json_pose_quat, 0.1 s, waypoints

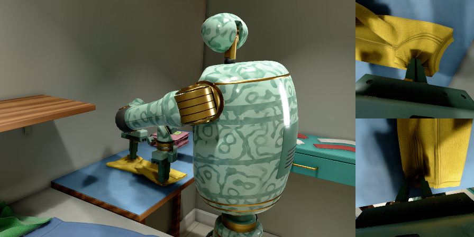R 301 46 23, 1 0 -100, 0 -100 0, 26. L 524 -39 39, 0 10 -99, 100 -1 0, 2. Base. Camera -347 1035 566, 50 -83 -25, -85 -52 4
{"right": {"position": [0.301, 0.046, 0.023], "rotation": [0.001, -1.000, -0.001, -0.003], "gripper": 0.026}, "left": {"position": [0.524, -0.039, 0.039], "rotation": [0.036, -0.709, -0.704, -0.037], "gripper": 0.002}, "base": [0.000, 0.000, 0.000]}

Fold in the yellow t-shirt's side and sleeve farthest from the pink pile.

{"right": {"position": [0.301, 0.046, 0.022], "rotation": [0.001, -1.000, -0.003, -0.004]}, "left": {"position": [0.524, -0.038, 0.039], "rotation": [0.040, -0.708, -0.703, -0.041], "gripper": 0.000}}
